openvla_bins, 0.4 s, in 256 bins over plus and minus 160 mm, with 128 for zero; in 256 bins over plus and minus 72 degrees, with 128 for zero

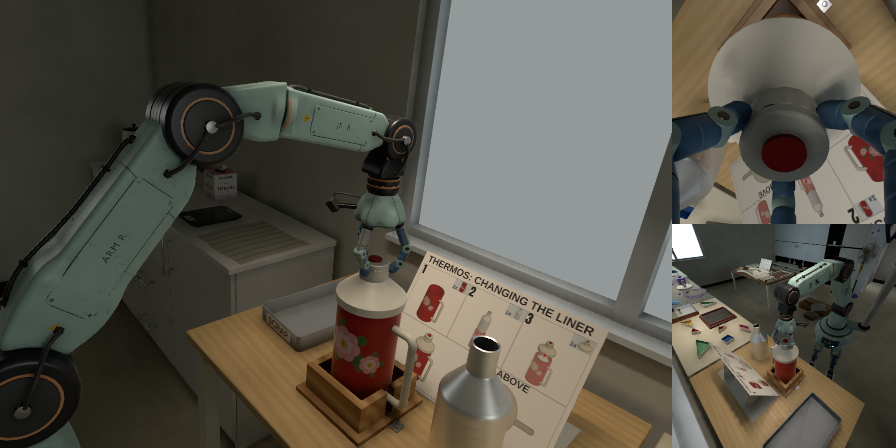R 74 79 880, -7 93 35, 57 -25 78, 50, tips 0 -32 146, 28 16 146, -30 17 146. Camera 700, 7 -93 -35

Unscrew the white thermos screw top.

128 128 128 134 51 99 63 128 128 128 128 128 128 128 128 128
